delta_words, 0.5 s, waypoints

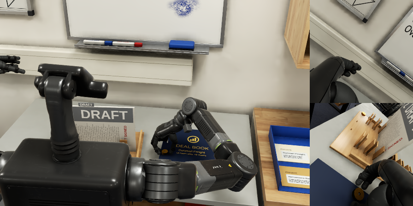R 35 893 1160, -1 100 0, -99 0 13, 31, tips 15 24 124, 24 70 126, 6 70 126, -10 41 66, -22 39 60. L -509 571 1263, 85 30 43, 44 1 -90, 96, tips 15 12 123, 21 -106 124, 4 -106 125, -13 -107 122, -28 -104 102. Base. Camera 1823, 0 50 86, 100 1 0

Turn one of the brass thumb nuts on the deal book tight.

R left 1 down 2 away 1 ccw 10 close 13t500506499i499493499m500493499r500500500l500500500 L left 1 down 1 away 1 tipaway 0 B500500500
